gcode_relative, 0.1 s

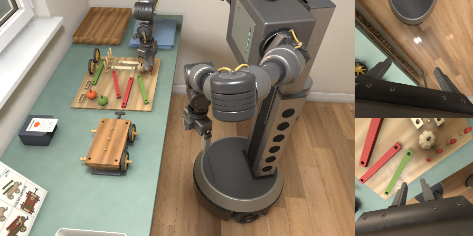R 492 -251 884, 0 0 -100, -61 -79 0, 34. L 364 298 940, 0 0 -100, -41 91 0, 110. Base. Camera 535 974 1761, -10 -69 -72, -99 15 0

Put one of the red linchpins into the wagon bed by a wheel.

T1 G91 G1 X-2.7 Y-17.7 Z-8.1 A0.0 B0.0 C-1.2 S32.4
